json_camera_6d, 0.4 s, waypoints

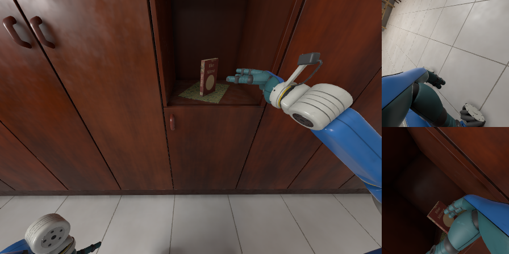R 143 -163 406, -86 -31 41, 51 -48 71, 88, tips 15 -5 125, 21 98 126, 4 99 125. L -346 476 430, 30 59 75, 14 -81 57, 96, tips 15 12 123, 21 -106 124, 4 -106 125. Base. Head 0 34. Camera 999, 0 -82 -57
{"right": {"position": [0.143, -0.163, 0.406], "rotation": [0.024, -0.821, -0.571, 0.513, -0.480, 0.712], "gripper": 0.088, "thumb": [0.015, -0.005, 0.125], "index": [0.021, 0.098, 0.126], "middle": [0.004, 0.099, 0.125]}, "left": {"position": [-0.346, 0.476, 0.430], "rotation": [-0.945, 0.064, 0.322, 0.140, -0.808, 0.572], "gripper": 0.096, "thumb": [0.015, 0.012, 0.123], "index": [0.021, -0.106, 0.124], "middle": [0.004, -0.106, 0.125]}, "base": [0.000, 0.000, 0.000], "head": [0.002, 0.601]}

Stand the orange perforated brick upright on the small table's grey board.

{"right": {"position": [0.144, -0.163, 0.405], "rotation": [0.027, -0.820, -0.572, 0.513, -0.480, 0.712], "gripper": 0.088, "thumb": [0.015, -0.005, 0.125], "index": [0.021, 0.098, 0.126], "middle": [0.004, 0.099, 0.125]}, "left": {"position": [-0.345, 0.476, 0.429], "rotation": [-0.945, 0.061, 0.321, 0.142, -0.809, 0.571], "gripper": 0.096, "thumb": [0.015, 0.012, 0.123], "index": [0.021, -0.106, 0.124], "middle": [0.004, -0.106, 0.125]}, "base": [-0.018, -0.034, -0.082], "head": [0.002, 0.601]}
